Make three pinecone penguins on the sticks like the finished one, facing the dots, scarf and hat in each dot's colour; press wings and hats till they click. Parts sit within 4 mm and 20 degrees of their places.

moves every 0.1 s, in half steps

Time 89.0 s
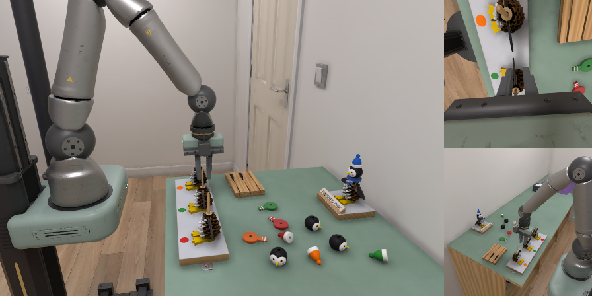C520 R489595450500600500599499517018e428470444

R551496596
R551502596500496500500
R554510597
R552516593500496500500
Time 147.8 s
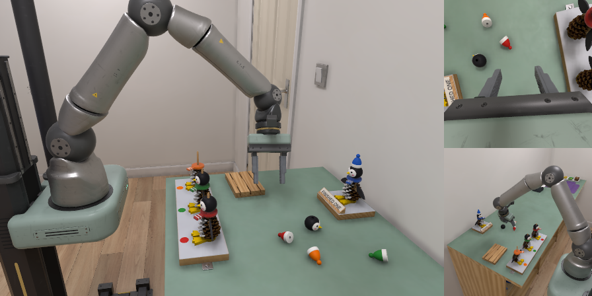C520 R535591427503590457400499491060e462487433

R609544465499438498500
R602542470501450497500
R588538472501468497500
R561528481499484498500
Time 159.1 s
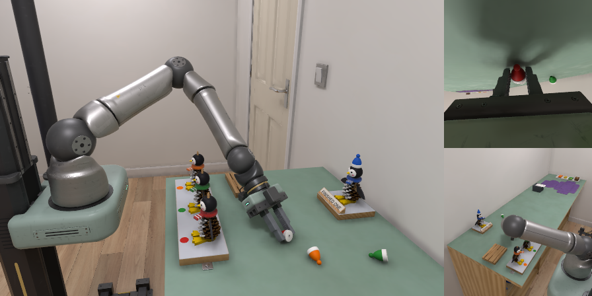C520 R541615405547565441578500562027e465523494

R472460495516500513500
R475480498523500518500
R478484499524500520500
R480478500523500518500e479406327
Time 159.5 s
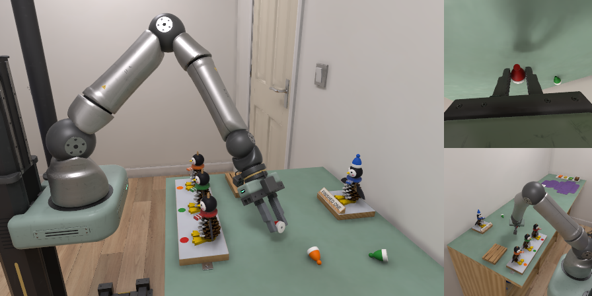C520 R535608404538578451579500562027e462493462

R479478502526500520500e473436353
R475482502529500522500e471456369
R472482501530500524500e472472388
R473482503532500524500e475482411
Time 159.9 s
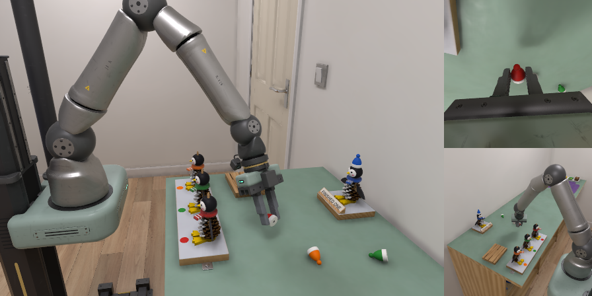C520 R530604404525591468578501562027e456482434

R464480502539500531500e478490416
R453474502549498540500
R448466505555498544500
R447462507558500545500
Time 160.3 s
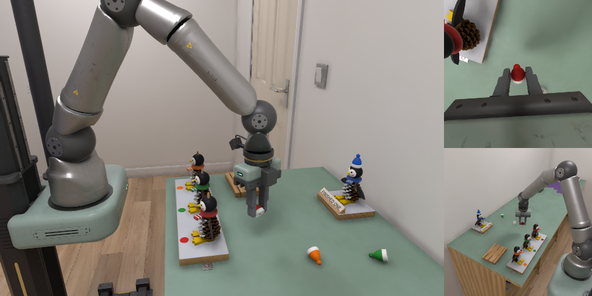C520 R520597405498600501578501563027e452482416

R448462507558500545500
R447460503556500546500
R446458501556500546500
R446456501557500548500
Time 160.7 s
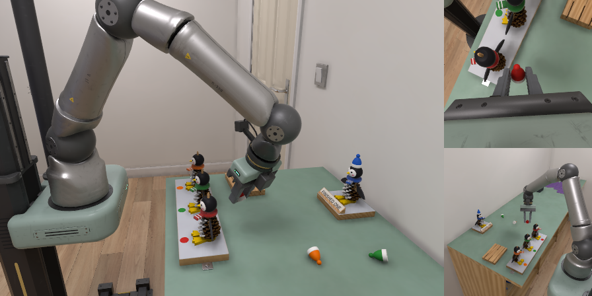C520 R508587406467585541577499564027e455488402

R440458497554500545500
R432460494548500541500
R440474491532500530500
R457496490514500513500
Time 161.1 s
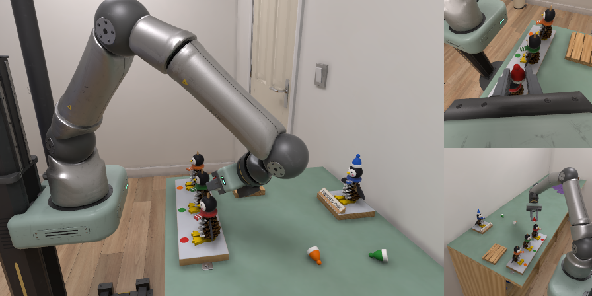C520 R495578405447554565577500563027e457495392

R474506496
R490510498
hold
R502504499
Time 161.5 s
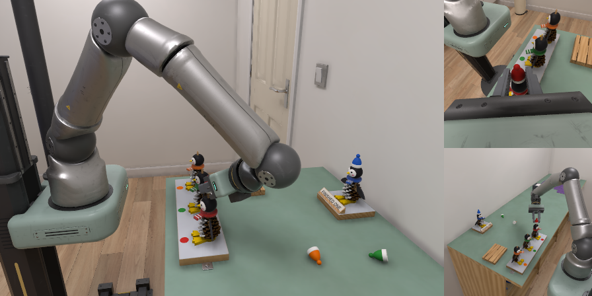C520 R492580404446552566577500563027e456494392

hold
hold
R496502502501498502500
R494504502502498504500
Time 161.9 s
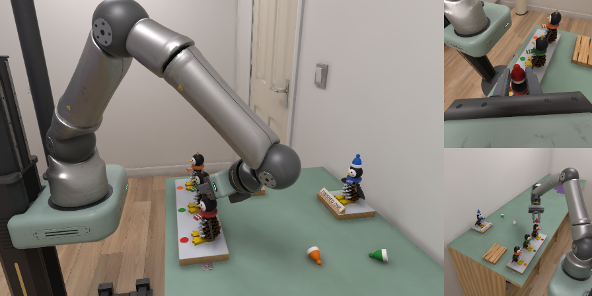C520 R491580404445552566577500564027e457495392

R499506503
R500508500
R500510500
R500512500
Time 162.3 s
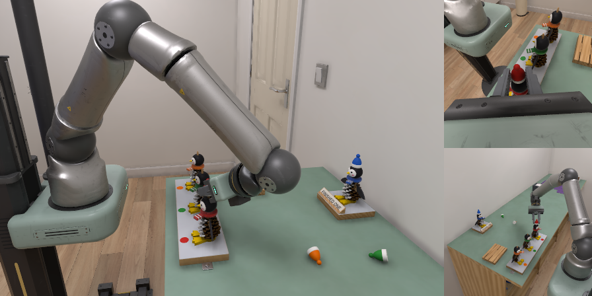C520 R491582404445551566577500564027e457496391

R500508500
hold
hold
R498504501
R498508501
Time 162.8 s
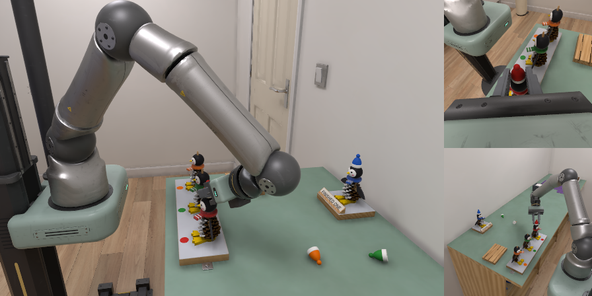C520 R491583404445551566577500564027e458496391

R500510500
R500510500
R500510500
R499512503
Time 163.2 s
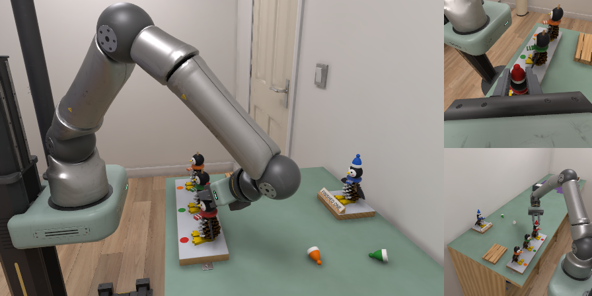C520 R491584404445551566577500564027e459497390

hold
hold
R498506501497500499500
R498502501
